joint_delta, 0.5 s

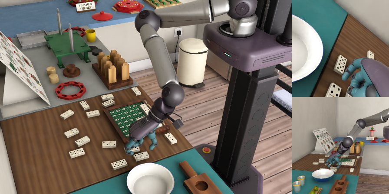R joints 32 106 66 103 28 -71 -84, 528 151 31, 0 0 -100, 100 -8 0, 38, tips 15 10 114, 15 84 115, 6 44 74, -10 40 66, -22 39 59. Torso joints 812. Base. Camera 910 896 869, -38 -72 -58, -89 45 3

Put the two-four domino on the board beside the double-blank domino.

R493518479474478520513501t500500500i500500500m500500499r500500500l500500500 B500500500
